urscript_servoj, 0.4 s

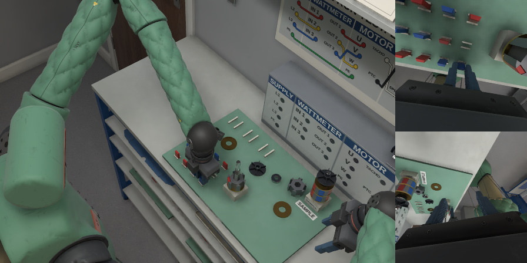R joints -36 112 47 107 136 -94 88, 618 -423 211, -27 37 -89, -81 -59 0, 68. L joints 130 20 -122 130 -67 57 -82, 509 -30 46, 0 0 -100, 10 -99 0, 18. Torso joints 512. Camera 94 -678 1246, 33 53 -78, 85 -53 0
servoj([-0.6366, 1.9534, 0.8203, 1.8736, 2.3711, -1.6353, 1.5364]) # right
rq_move(97) # right
servoj([2.2676, 0.3546, -2.1209, 2.2639, -1.1771, 0.9906, -1.4289]) # left
rq_move(213) # left
set_torso([0.512])

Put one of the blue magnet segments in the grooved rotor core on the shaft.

servoj([2.2923, 0.3578, -2.1103, 2.2587, -1.1389, 1.0029, -1.4321]) # left
rq_move(218) # left
